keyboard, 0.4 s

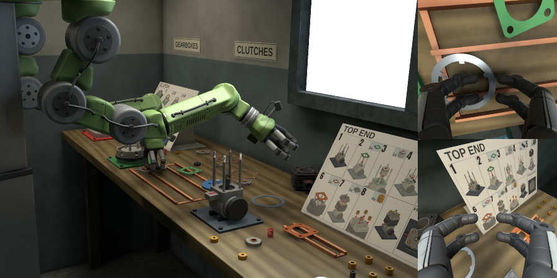R 253 351 1324, 80 59 -9, -12 0 -99, 28, tips 18 -22 130, 18 22 131, -18 22 131, -18 -22 130. L -200 540 1717, 5 100 -8, 39 -9 -92, 28, tips 18 22 131, 18 -22 131, -18 -21 129, -18 22 130. Base. Camera 548, 0 23 97, 100 -1 0

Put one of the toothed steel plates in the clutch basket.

R> x1 L> x5 thumb 0 -4 0 index 0 4 0 middle 0 3 1 ring 0 -4 0
